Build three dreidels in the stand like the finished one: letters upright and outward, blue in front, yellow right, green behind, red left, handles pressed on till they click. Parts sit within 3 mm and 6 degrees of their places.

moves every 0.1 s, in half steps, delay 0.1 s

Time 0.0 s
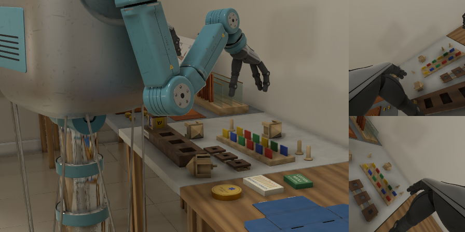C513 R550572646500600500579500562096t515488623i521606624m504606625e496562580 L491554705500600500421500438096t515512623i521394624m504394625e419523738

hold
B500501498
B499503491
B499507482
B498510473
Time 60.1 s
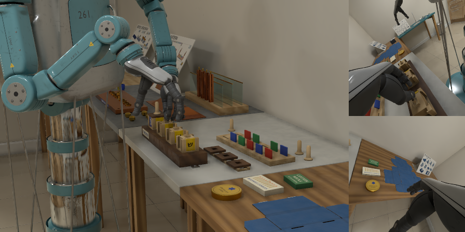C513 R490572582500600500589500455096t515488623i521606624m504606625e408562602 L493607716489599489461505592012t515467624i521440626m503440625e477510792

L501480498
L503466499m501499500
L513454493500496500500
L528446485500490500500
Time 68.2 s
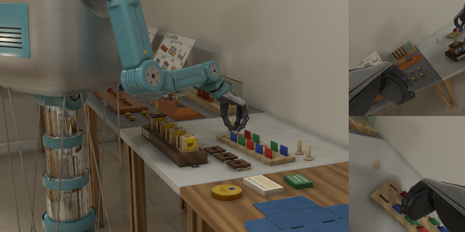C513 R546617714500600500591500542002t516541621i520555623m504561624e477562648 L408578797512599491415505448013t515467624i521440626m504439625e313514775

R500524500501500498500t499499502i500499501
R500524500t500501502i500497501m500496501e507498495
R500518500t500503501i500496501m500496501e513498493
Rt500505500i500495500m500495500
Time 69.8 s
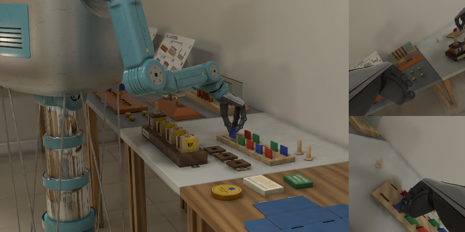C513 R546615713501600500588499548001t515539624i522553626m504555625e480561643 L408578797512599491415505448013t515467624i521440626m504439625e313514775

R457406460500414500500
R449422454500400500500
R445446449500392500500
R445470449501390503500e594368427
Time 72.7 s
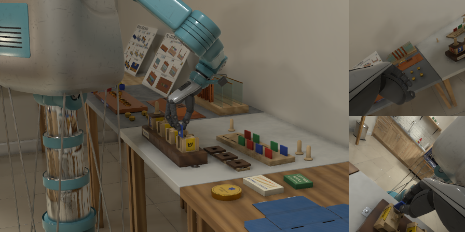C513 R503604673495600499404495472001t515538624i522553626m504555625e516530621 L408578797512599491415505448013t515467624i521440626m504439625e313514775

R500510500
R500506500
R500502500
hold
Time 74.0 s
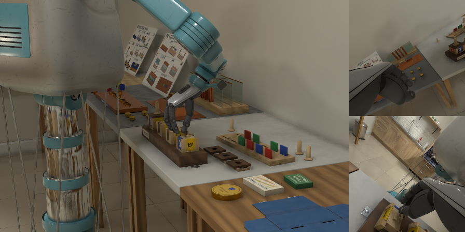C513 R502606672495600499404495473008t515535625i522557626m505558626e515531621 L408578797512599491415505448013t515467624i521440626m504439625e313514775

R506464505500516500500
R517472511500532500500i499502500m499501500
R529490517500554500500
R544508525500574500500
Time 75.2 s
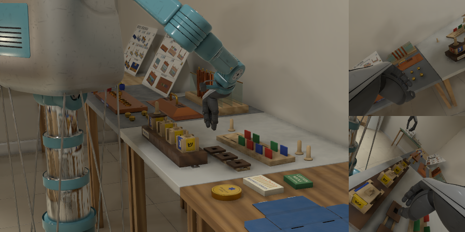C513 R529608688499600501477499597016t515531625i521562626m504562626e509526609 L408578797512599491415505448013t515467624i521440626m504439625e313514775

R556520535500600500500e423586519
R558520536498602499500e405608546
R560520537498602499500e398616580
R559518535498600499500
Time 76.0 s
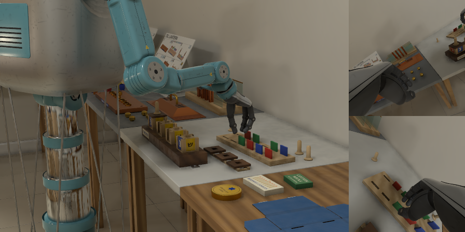C513 R551615701499600501588501548016t515531625i521562626m504562626e480559635 L408578797512599491415505448013t515467624i521440626m504439625e313514775

R504512505498510499500
R501506503
hold
hold
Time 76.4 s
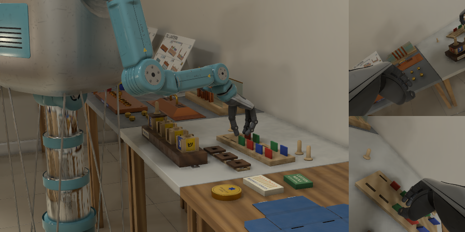C513 R552617702499600500591501542016t515531625i521562626m504562626e478561641 L408578797512599491415505448013t515467624i521440626m504439625e313514775

R500512500t500503500i500498500m500498500
R502524501501500498500t500507500i500494500m500494500
R502526501
R500522500t500507500i500493500m500494500
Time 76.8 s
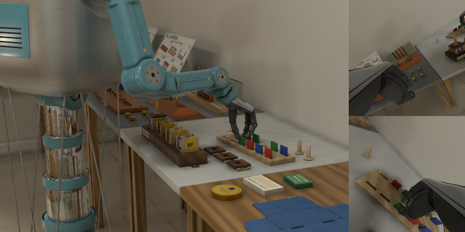C513 R552621702500600500591500542009t515535625i521559626m504559626e478561641 L408578797512599491415505448013t515467624i521440626m504439625e313514775

Rt500507499i500493499m500494499
R499504502t500504499i500494499m500494499
Rt500506498i500497499m500499499
R500502500t501510497i500496498m501499499
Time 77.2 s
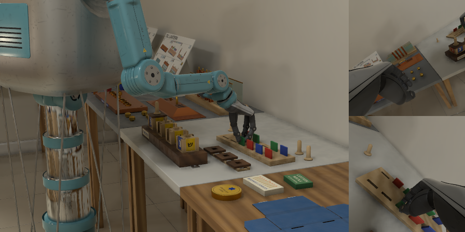C513 R552623702500600500591500542002t515538625i521554626m504554626e478561642 L408578797512599491415505448013t515467624i521440626m504439625e313514775

Rt501515495i499494497m501498498
R500498500t501513495i499493497
R498486499t501512496m500496498
R495470497i500492497
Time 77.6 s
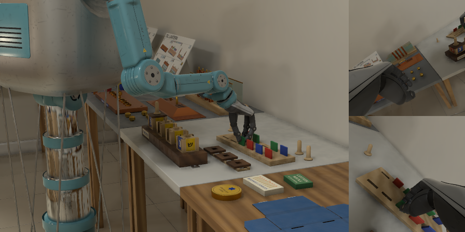C513 R552622702500600500591500542000t515540625i521555626m504556625e478561642 L408578797512599491415505448013t515467624i521440626m504439625e313514775

R483462489
R468460479500502500500
R446464466501504498500
R429466455501506498500e433490443
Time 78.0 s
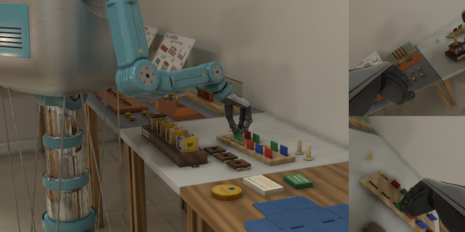C513 R547614699501600500591499541000t515540625i522555626m504555625e475561638 L408578797512599491415505448013t515467624i521440626m504439625e313514775

R412466444501506498500e432476422
R406462438501506498500e434460410
R404464437501506498500e432450414
R410466443501506498500e436446423
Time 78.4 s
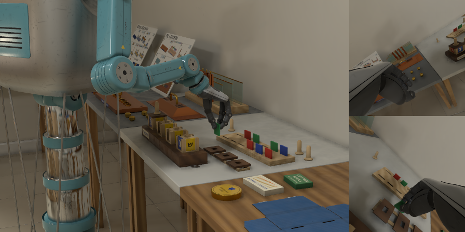C513 R529607687503600501593497537000t515540625i522555626m504555625e460556623 L408578797512599491415505448013t515467624i521440626m504439625e313514775

R424472455501506498500e450450436
R443480466e459460457
R466494478500502500500e471476478
R483506489
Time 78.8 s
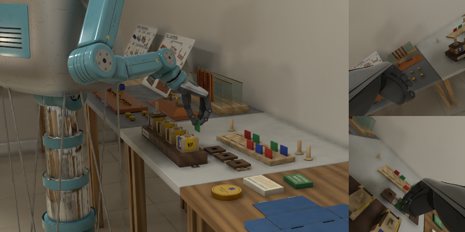C513 R515601678504600502594495534000t515540625i522555625m504555625e449546610 L408578797512599491415505448013t515467624i521440626m504439625e313514775

R493506496
hold
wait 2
R500502500498500499500
R497506501496502495500e498502504
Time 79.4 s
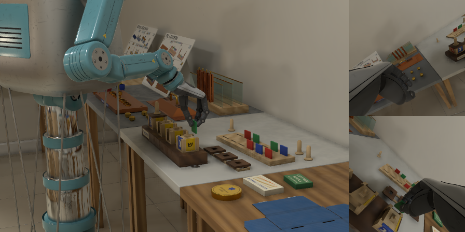C513 R513602677504600502594496533000t515540625i522555625m504555625e446545609 L408578797512599491415505448013t515467624i521440626m504439625e313514775

R497508501496502495500e502500501
R498508499e509498496
R500508500e509498496
R500508500e505500498
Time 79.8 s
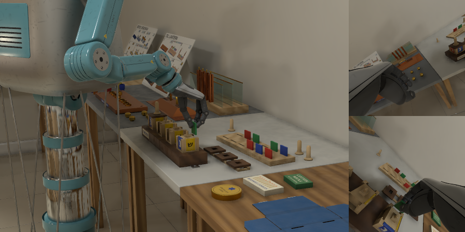C513 R513604677506600499594494533000t515540625i522555625m504555625e447545609 L408578797512599491415505448013t515467624i521440626m504439625e313514775

R500508500e502502501
R500508500e499502502
R500508500e499502502
R500508500e499500502
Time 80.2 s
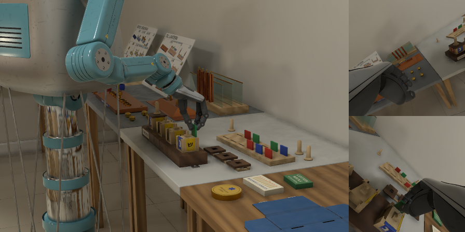C513 R513605677506600499594494533000t515540625i522555625m504555625e447545609 L408578797512599491415505448013t515467624i521440626m504439625e313514775

R500506500e499500502
hold
Rt502512496
hold
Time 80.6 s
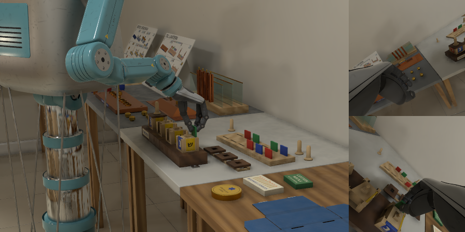C513 R513607677506600499594494533000t515540625i522555625m504555625e447545609 L408578797512599491415505448013t515467624i521440626m504439625e313514775

hold
R500500500500502500500t501506498i499496499m500498499
Rt499500500i500499500m500499500
R500502500t500499500i500501500m500501500
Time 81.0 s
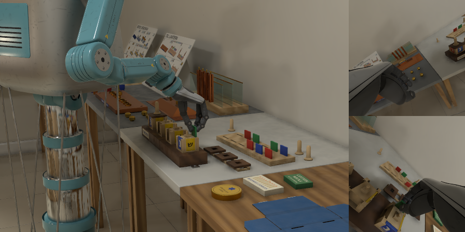C513 R513607677506600499594494532001t516540625i521555626m504555625e447545609 L408578797512599491415505448013t515467624i521440626m504439625e313514775

R503502499t500499500i500502500m500502500
Rt500498500i500503500m500503500
R504496502t500497500i500503500m500503500
R504484502t500493500i500506500m500506500
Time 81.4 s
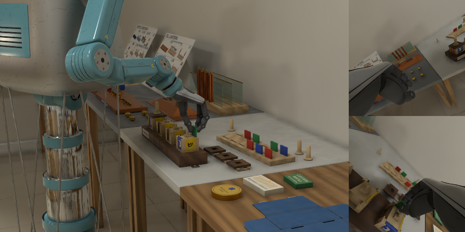C513 R513607677506600499595494532005t515537625i521557626m504558626e447545610 L408578797512599491415505448013t515467624i521440626m504439625e313514775

R507470504i500504500m500504500
R516466513t500496500
R529474526
R547496544499498502500
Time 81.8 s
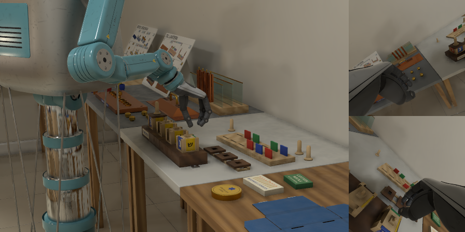C513 R515602678506600499595494532016t515531625i521562626m504562626e449546609 L408578797512599491415505448013t515467624i521440626m504439625e313514775

R564516560501494503500e579544547
R581528575501494503500e594544562
R591532582501494503500e598540577
R595534587500494504500
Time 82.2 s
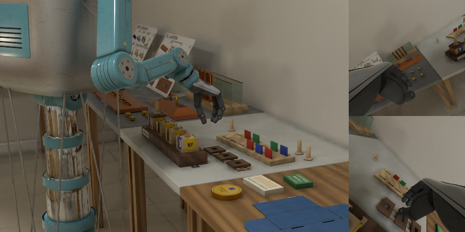C513 R528604690505600500594496535016t515531625i521562626m504562626e464554619 L408578797512599491415505448013t515467624i521440626m504439625e313514775

R593534586500492504500
R590532584501492503500
R584530577501494503500
R568524564502496501500
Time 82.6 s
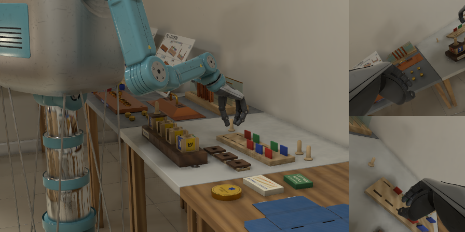C513 R547611708502600499592499539016t515531625i521562626m504562626e483559638 L408578797512599491415505448013t515467624i521440626m504439625e313514775

R550520548502496501500
R528520528
R513518514
R504512505
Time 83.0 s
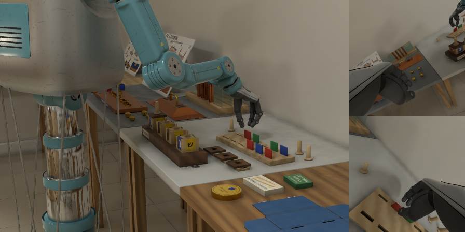C513 R559616719500600500591500541016t515531625i521562626m504562626e492558651 L408578797512599491415505448013t515467624i521440626m504439625e313514775

hold
R500502500
hold
hold
R498514499t500508500i500493500m500494500
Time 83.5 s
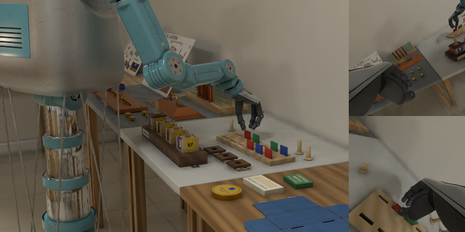C513 R559617719501600500591500542016t515531625i521562626m504562626e493558652 L408578797512599491415505448013t515467624i521440626m504439625e313514775

R498526499
R497528501t500508499i500493499m500494499
R499520502t500507499i500493499m500494499
R500512500t500502500i500498500m500494500
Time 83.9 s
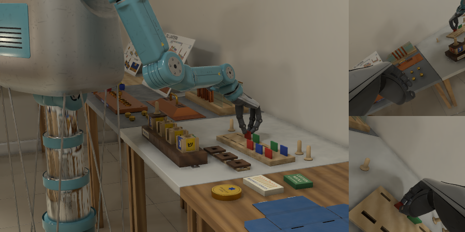C513 R559621719500600500591500542004t515538625i521556626m504557626e492559653 L408578797512599491415505448013t515467624i521440626m504439625e313514775

Rt500504499i499498499m500499500
Rt501509497i499496498m500500499
Rt501513495i499494497m500500498
Ri499492497m500497498
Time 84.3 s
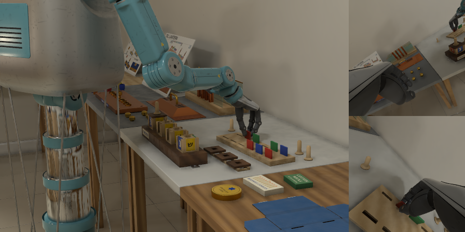C513 R559623719501600500591499542002t515539625i521555626m504555626e492559653 L408578797512599491415505448013t515467624i521440626m504439625e313514775

R500498500499498502500t501511496
R502482501m501495498
R504466502500496500500m501496498
R508464502501488498500
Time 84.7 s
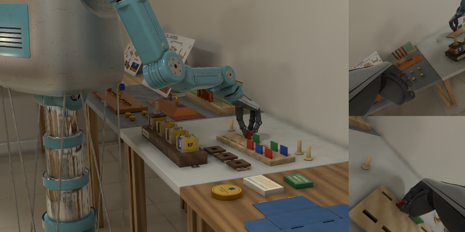C513 R559622719500600500591500542000t515540624i521555626m504556625e493558653 L408578797512599491415505448013t515467624i521440626m504439625e313514775

R512468504501478498500
R517474506500466500500
R520478508502454501500
R515482501502446501500
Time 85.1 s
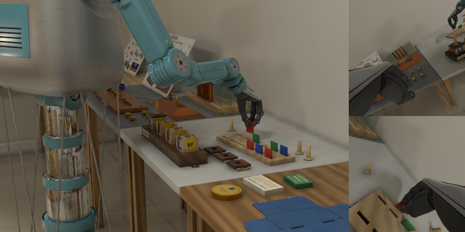C513 R561615720501600500583499556000t515540624i521555626m504556625e498556649 L408578797512599491415505448013t515467624i521440626m504439625e313514775

R504480493503444499500
R483478480503442499500
R463478467503442499500
R437480452502442501500
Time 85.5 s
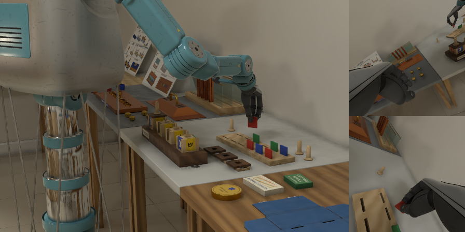C513 R562610719501600501555498584000t515540624i521555626m504556625e508548640 L408578797512599491415505448013t515467624i521440626m504439625e313514775

R415480438502442501500
R391480424502440501500
R373480410502440501500
R359480403501444503500
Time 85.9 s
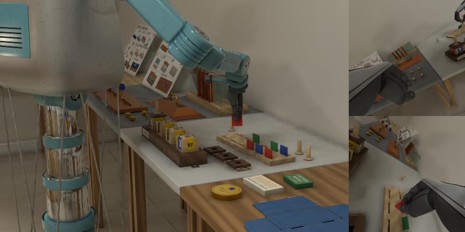C513 R545606707502600503516497599000t515540624i521555626m504556625e511536621 L408578797512599491415505448013t515467624i521440626m504439625e313514775

R353482400501446503500
R366484411501454503500
R387488427501464503500
R424496452501476503500
